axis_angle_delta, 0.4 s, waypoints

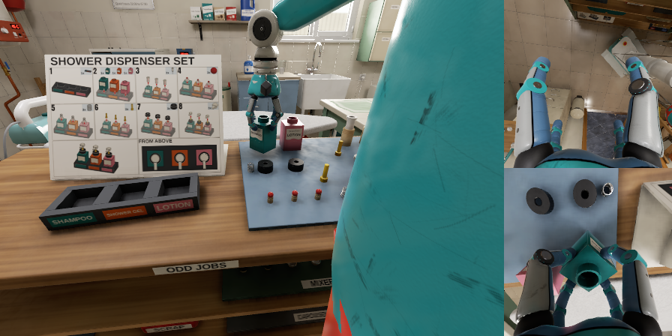R 381 -549 100, 0 0 -100, 97 -25 0, 50, tips 0 -32 123, 32 0 123, 0 32 123, -31 0 123. L 436 285 323, 0 0 -100, 0 -100 0, 126, tips 0 73 123, 73 0 123, 0 -73 123, -73 0 123. Base. Head -58 31. Camera 124 -77 279, 45 -73 -52, -85 -53 0

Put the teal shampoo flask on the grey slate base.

right position: -0.1 0.2 11.0; gripper: 3.6; thumb: 0.0 1.8 -0.6; index: -2.5 0.0 -1.0; middle: 0.0 -2.5 -1.0; ring: 2.4 0.0 -1.0
left position: 0.0 0.0 0.0; rotation: -0.24 -0.97 -0.05 0.1
base: 0.0 0.0 0.0
